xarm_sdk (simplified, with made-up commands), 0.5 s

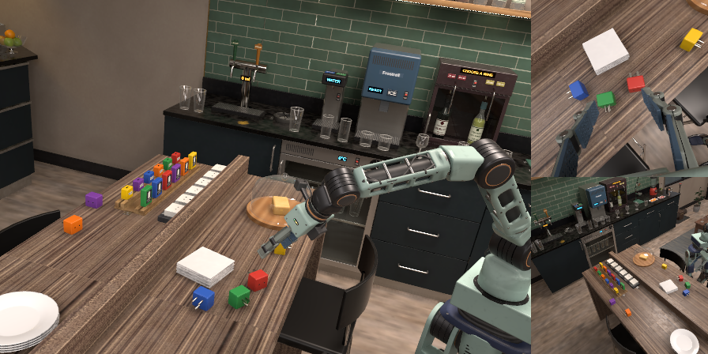R 533 -444 192, -3 -57 -82, -100 5 0, 74. Base. Camera 1428 209 842, -72 -58 -39, -66 74 12
arm.set_servo_cartesian([532.7, -443.9, 192.1, -179.9, -34.5, -92.8])
arm.set_gripper_position(454)
base.move(0.0, 0.0, 0.0)

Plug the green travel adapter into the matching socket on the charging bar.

arm.set_servo_cartesian([578.6, -476.1, 111.1, -179.3, -34.9, -92.9])
base.move(-0.1, 0.0, 0.0)
